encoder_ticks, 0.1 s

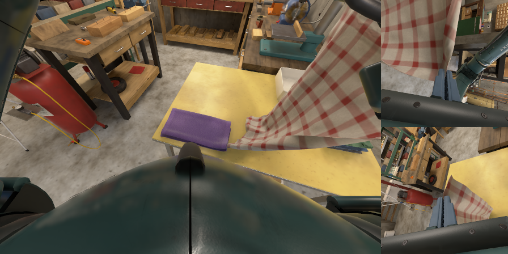R joints 93 82 -53 101 -70 72 30, 472 -368 1279, 70 48 -53, 14 -82 -55, 2. L joints 123 -12 -81 102 -101 38 121, 204 -309 1222, 6 -85 -52, -31 -52 80, 3. Torso joints 407. Base. Head 0 54. Camera 102 -1 1325, 58 0 -81, 0 -100 0
3106,2984,1450,3194,1256,2873,2394,2,3443,1916,1127,3209,903,2483,3426,3,407,0,0,2048,2047,2666

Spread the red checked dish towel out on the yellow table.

3115,2962,1459,3208,1256,2873,2424,0,3422,1948,1139,3234,934,2477,3409,4,407,0,0,2048,2047,2665
